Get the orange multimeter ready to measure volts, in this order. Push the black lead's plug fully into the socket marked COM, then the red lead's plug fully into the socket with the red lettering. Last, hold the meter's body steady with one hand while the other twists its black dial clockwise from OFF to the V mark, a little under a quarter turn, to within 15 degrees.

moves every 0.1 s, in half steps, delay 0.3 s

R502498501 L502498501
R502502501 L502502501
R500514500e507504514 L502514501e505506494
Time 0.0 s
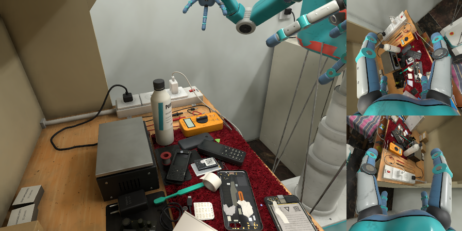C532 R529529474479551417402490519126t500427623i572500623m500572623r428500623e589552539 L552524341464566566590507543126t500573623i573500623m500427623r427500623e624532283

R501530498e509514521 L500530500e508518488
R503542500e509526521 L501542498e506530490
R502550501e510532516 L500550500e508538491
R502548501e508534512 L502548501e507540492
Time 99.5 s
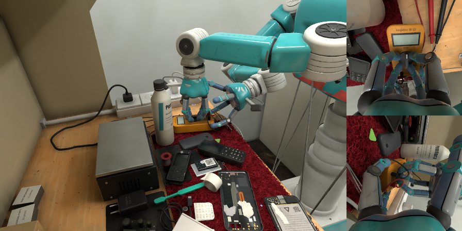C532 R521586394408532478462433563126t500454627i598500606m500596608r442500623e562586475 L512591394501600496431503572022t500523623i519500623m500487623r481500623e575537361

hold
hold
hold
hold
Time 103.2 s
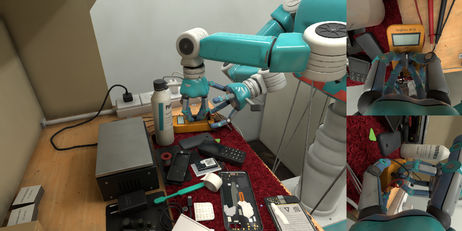C532 R521586394408532478462433563126t500454627i598500606m500596608r442500623e562586475 L512591394501600496431503572022t500523623i519500623m500487623r481500623e576537361

hold
hold
hold
hold
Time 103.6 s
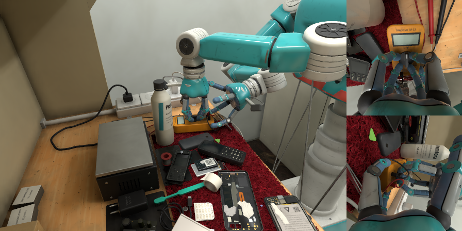C532 R521586394408532478462433563126t500454627i598500606m500596608r442500623e562586475 L512591394501600496431503572022t500523623i519500623m500487623r481500623e576537361

hold
hold
hold
hold
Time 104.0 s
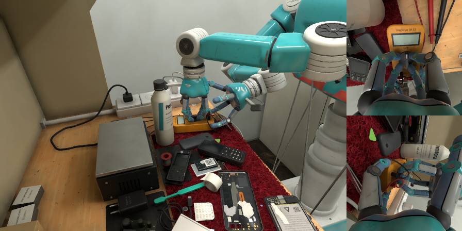C532 R521586394408532478462433563126t500454627i598500606m500596608r442500623e562586475 L512591394501600496431503572022t500523623i519500623m500487623r481500623e576537361

hold
hold
hold
hold
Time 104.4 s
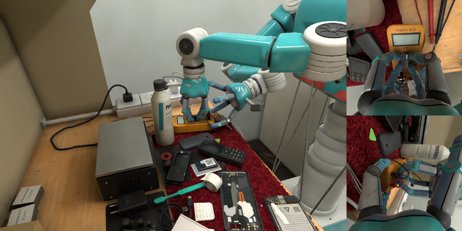C532 R521586394408532478462433563126t500454627i598500606m500596608r442500623e562586475 L512591394501600496431503572022t500523623i519500623m500487623r481500623e576537361

hold
hold
hold
hold
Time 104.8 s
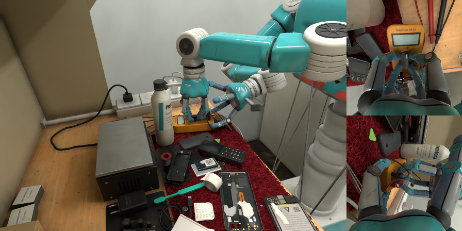C532 R521586394408532478462433563126t500454627i598500606m500596608r442500623e562586475 L512591394501600496431503572022t500523623i519500623m500487623r481500623e576537361

hold
hold
hold
hold
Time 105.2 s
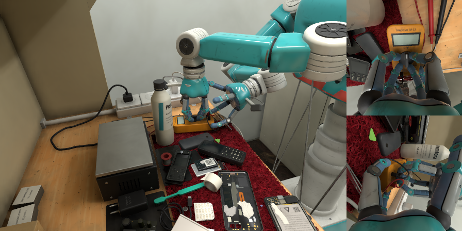C532 R521586394408532478462433563126t500454627i598500606m500596608r442500623e562586475 L512591394501600496431503572022t500523623i519500623m500487623r481500623e576537361

hold
hold
hold
L502496501502508501500
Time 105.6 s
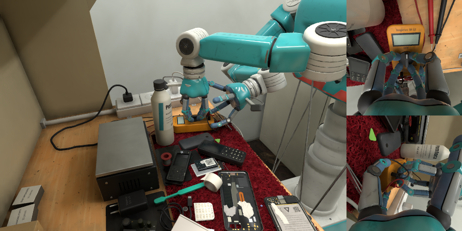C532 R521586394408532478462433563126t500454627i598500606m500596608r442500623e562586475 L512591394501600496431503572022t500523623i519500623m500487623r481500623e576537361

L500498500503518500500
L500496500503526500500
L500496500504534501500
L500496500506538500500
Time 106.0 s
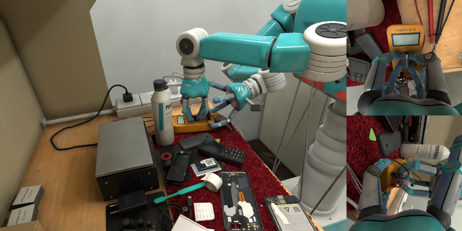C532 R521586394408532478462433563126t500454627i598500606m500596608r442500623e562586475 L512591394500600496434503575022t500523623i518500623m500487623r481500623e575537361

L500498503504538498500
L500496503503536500500
L500498503504536501500
L500498503504538501500
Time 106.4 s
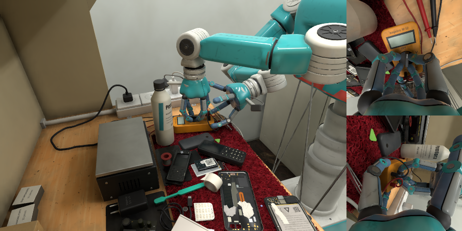C532 R521586394408532478462432563126t500454627i598500606m500596608r442500623e562586475 L512591394500600498454502589017t500519621i518500623m500488622r482500623e575537359

L500496503503538500500i471500482m500527481r529500482
L500496503503538500500
L502496504503538500500
L502498504501536498500
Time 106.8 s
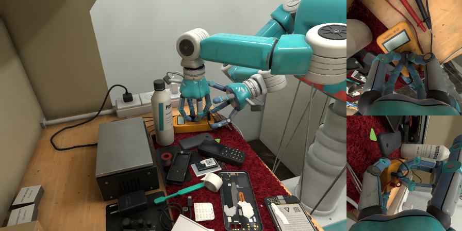C532 R521586394408532478462432563126t500454627i598500606m500596608r442500623e562586475 L512591394499600499481501598017t500519621i519500623m500488622r482500623e575537358

L502498504501536498500
L502498504503538500500
L502498504503538500500
L502496504501536498500
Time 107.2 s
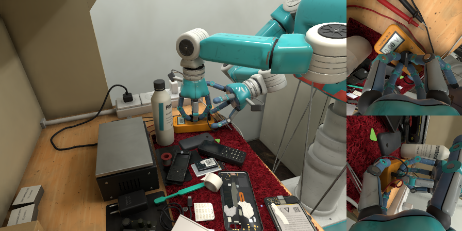C532 R521586394408532478462432563126t500454627i598500606m500596608r442500623e562586475 L511591394500600499508501600017t500518621i519500624m500488622r482500623e575537359

L500496506501532498500
L502498504503526500500
L502498504503520500500
L502498504501512498500
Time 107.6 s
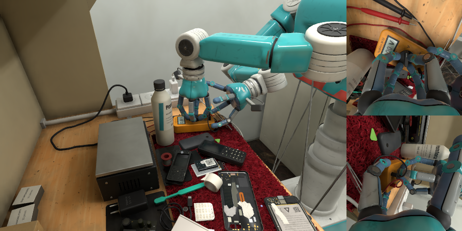C532 R521586394408532478462432563126t500455627i598500606m500596608r442500623e562586475 L511591394500600499534501594016t500517621i519500624m500488622r483500623e575536360

hold
hold
hold
hold
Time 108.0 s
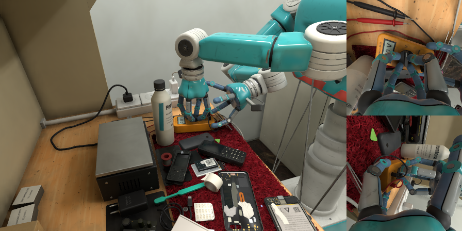C532 R521586394408532478462433563126t500455627i598500606m500596608r442500623e562586475 L511591394500600499546501589015t500517621i520500624m500488622r483500623e575536361

hold
hold
hold
hold
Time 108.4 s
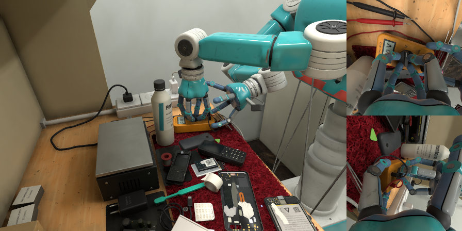C532 R521586394408532478462433563126t500455627i598500606m500596608r441500623e562587475 L511591394500600499546501589015t500517621i520500624m500488622r483500623e575536361

hold
hold
hold
hold
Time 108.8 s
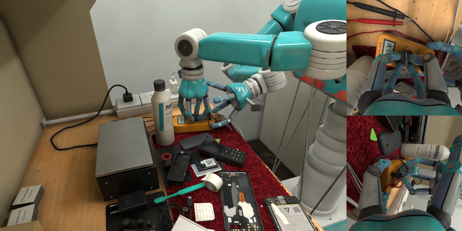C532 R521586394408532478462433563126t500455627i598500606m500596608r441500623e562587475 L511591394500600499546501589015t500517621i520500624m500488622r483500623e575536361

hold
hold
hold
hold
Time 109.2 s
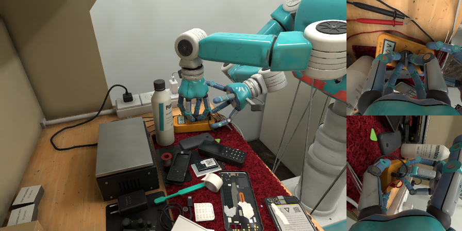C532 R521586394408532478462433563126t500455627i598500606m500596608r441500623e562587475 L511591394500600499546501589015t500517621i520500624m500488622r483500623e575536361

hold
hold
hold
hold
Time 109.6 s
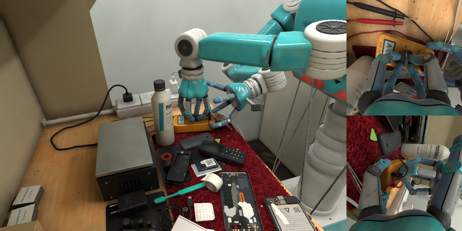C532 R521586394408532478462433563126t500455627i598500606m500596608r441500623e562587475 L511591394500600499546501589015t500517621i520500624m500488622r483500623e575536361

hold
hold
hold
hold
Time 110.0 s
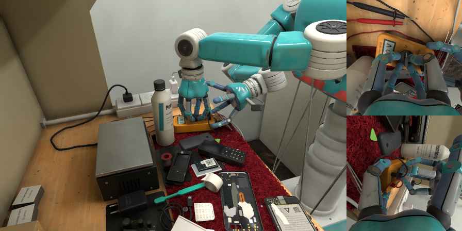C532 R521586394408532478462433563126t500455627i598500606m500596608r441500623e562587475 L511591394500600499546501589015t500517621i520500624m500488622r483500623e575536361

hold
hold
hold
hold
